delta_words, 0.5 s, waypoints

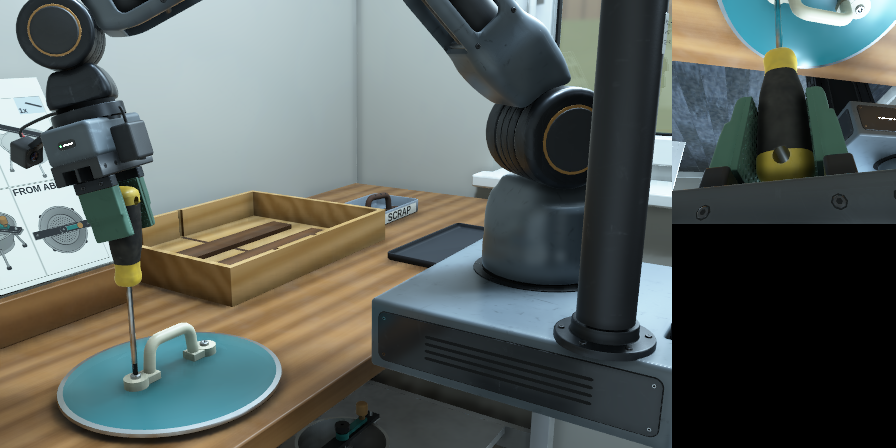R -215 171 673, 24 97 -7, 24 1 97, 32. Base. Camera 368, 0 25 97, 100 1 0

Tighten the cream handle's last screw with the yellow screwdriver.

R down 8 cw 27 close 10 B500500500
